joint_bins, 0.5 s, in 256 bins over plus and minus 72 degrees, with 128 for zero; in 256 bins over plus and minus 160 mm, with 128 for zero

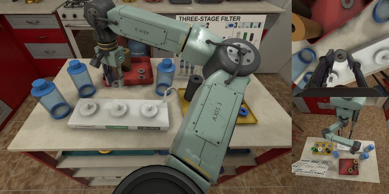R joints 26 108 -75 105 -68 99 -80, 616 230 106, -1 0 -100, -28 -96 0, 38. Torso joints 605. Base. Head 13 48. Camera 233 17 473, 65 15 -74, 22 -98 0

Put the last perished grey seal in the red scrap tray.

121 124 118 95 117 129 106 71 128 128 128 128 128 128
